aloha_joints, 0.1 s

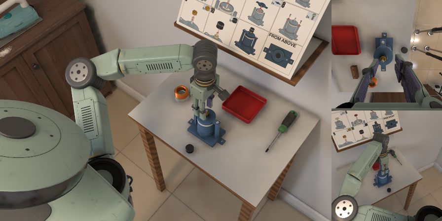R joints -60 111 74 110 65 97 35, 651 0 167, 0 0 -100, -100 0 0, 42. Torso joints 598. Base. Camera 140 -396 1064, 38 45 -81, 66 -74 -10
[-1.049, 1.932, 1.286, 1.926, 1.128, 1.698, 0.611, 0.35, 0.598, 0.000, 0.000, 0.000]

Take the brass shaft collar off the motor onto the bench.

[-1.032, 1.905, 1.333, 1.925, 1.178, 1.666, 0.615, 0.35, 0.598, 0.000, 0.000, 0.000]
